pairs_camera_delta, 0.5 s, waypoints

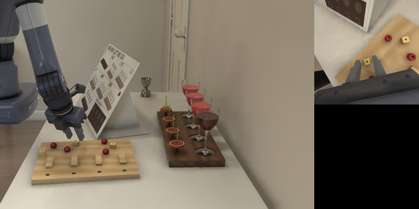R -261 99 1211, 14 69 71, 94 13 -31, 33. Base. Camera 1348, 3 -95 -31

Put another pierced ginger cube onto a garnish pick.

position x=+1 y=+15 z=+8 rotation rx=-0.1 ry=-0.5 rz=-0.3 | base forward=+0 left=+0 turn_left=+0.0
